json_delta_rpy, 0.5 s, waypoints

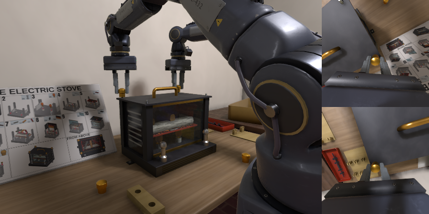R 623 -111 249, 0 0 -100, 18 98 0, 26. L 626 171 249, 0 0 -100, 57 82 -1, 26. Base. Camera -1 492 311, 77 -62 -18, -63 -78 -1

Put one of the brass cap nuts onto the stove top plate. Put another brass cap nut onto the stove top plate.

{"right": {"position": {"x": 0.2, "y": 0.2, "z": -0.8}, "rotation": {"roll": 0.0, "pitch": 0.1, "yaw": -52.8}, "grip": 0.00}, "left": {"position": {"x": 0.2, "y": -0.1, "z": -1.8}, "rotation": {"roll": 0.0, "pitch": -0.2, "yaw": -53.1}, "grip": 0.00}, "base": {"forward": 0.0, "left": 0.1, "turn_left": 0.0}}
